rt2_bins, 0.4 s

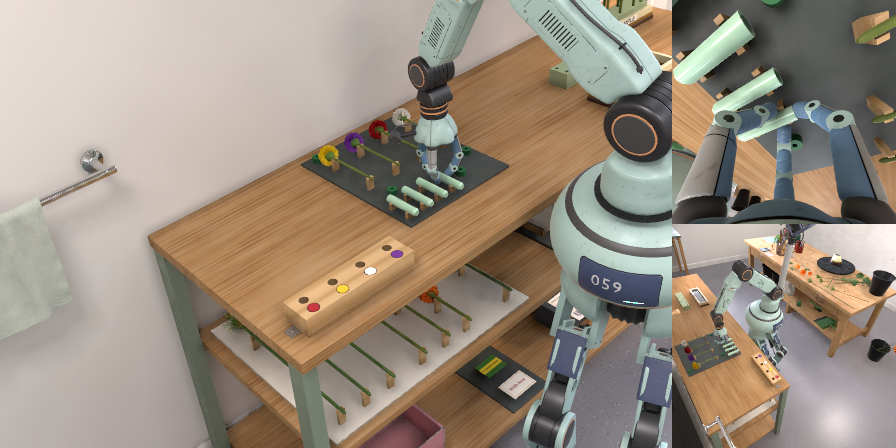R -140 -448 29, 1 5 -100, -98 -19 -2, 21, tips 0 -18 147, 17 10 147, -16 9 147. Base. Camera 1223 197 1001, -67 -46 -59, -51 86 -10

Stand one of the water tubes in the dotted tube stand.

0 128 128 128 128 128 128 250 128 133 124 121 124 124 134 124 124 128 128 128
